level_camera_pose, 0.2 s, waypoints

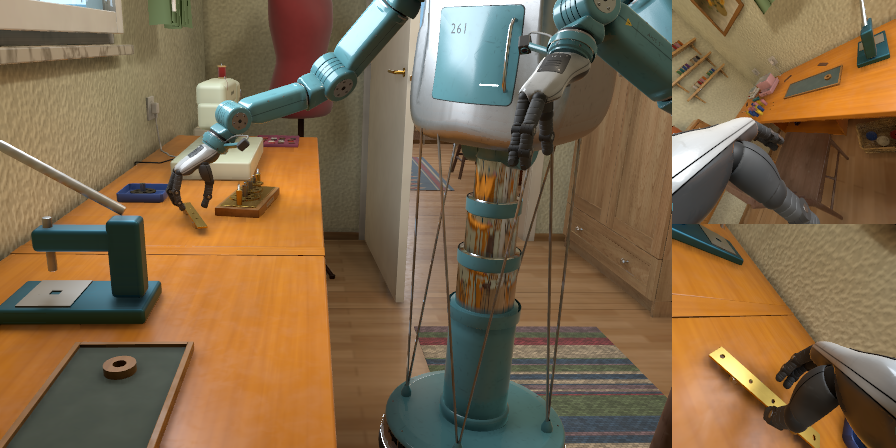R -326 369 1362, 0 100 0, -92 0 -39, 37, tips 15 21 124, 24 73 126, 7 73 125. L 279 143 836, 0 100 0, 60 0 80, 96, tips 15 12 123, 21 -106 124, 4 -106 125. Base. Camera 413, 1 29 96, 100 -2 0
R419592591500600500408500461037t500500500i500500500m500500500 L570536459500600500560500580096t500500500i500500500m500500500 B500500500

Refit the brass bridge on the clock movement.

R418594591500600500408500461036t500501500i500499500
